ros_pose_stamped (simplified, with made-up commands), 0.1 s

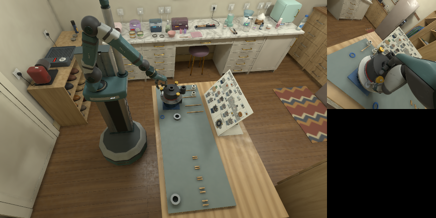R 100 469 1073, 8 0 -100, 0 100 0, 19, tips 15 23 124, 16 70 125, 7 44 74. Base. Camera 985 396 1921, -62 6 -78, 10 99 0
pose: {position: {x: 0.0997, y: 0.4691, z: 1.0726}, orientation: {x: 0.002, y: 0.999, z: -0.002, w: 0.039}}
gripper: {position: 0.0188}
thumb: {thumb_x: 0.0153, thumb_y: 0.0231, thumb_z: 0.1242}
index: {index_x: 0.0155, index_y: 0.0702, index_z: 0.1254}
middle: {middle_x: 0.0067, middle_y: 0.0436, middle_z: 0.0739}
base: {forward: 0.0000, left: 0.0000, turn_left: 0.000}

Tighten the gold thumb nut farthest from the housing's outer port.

pose: {position: {x: 0.1043, y: 0.4668, z: 1.0724}, orientation: {x: -0.018, y: 0.998, z: 0.001, w: 0.058}}
gripper: {position: 0.0184}
thumb: {thumb_x: 0.0148, thumb_y: 0.0230, thumb_z: 0.1242}
index: {index_x: 0.0155, index_y: 0.0709, index_z: 0.1252}
middle: {middle_x: 0.0057, middle_y: 0.0436, middle_z: 0.0739}
base: {forward: 0.0001, left: 0.0000, turn_left: 0.000}
